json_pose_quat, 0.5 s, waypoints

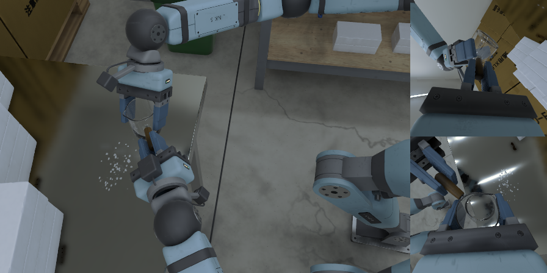R 698 -10 922, 4 61 -79, 98 -18 -9, 61. L 661 52 938, 48 -87 -14, 77 49 -41, 16. Camera 475 363 1550, 13 -48 -87, -98 -17 -5
{"right": {"position": [0.698, -0.010, 0.922], "rotation": [0.240, -0.737, -0.592, -0.220], "gripper": 0.061}, "left": {"position": [0.661, 0.052, 0.938], "rotation": [0.482, 0.237, 0.717, -0.445], "gripper": 0.016}}

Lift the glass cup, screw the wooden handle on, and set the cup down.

{"right": {"rotation": [0.240, -0.736, -0.593, -0.220], "gripper": 0.055}, "left": {"position": [0.662, 0.052, 0.937], "rotation": [0.643, 0.570, 0.493, -0.134], "gripper": 0.010}}
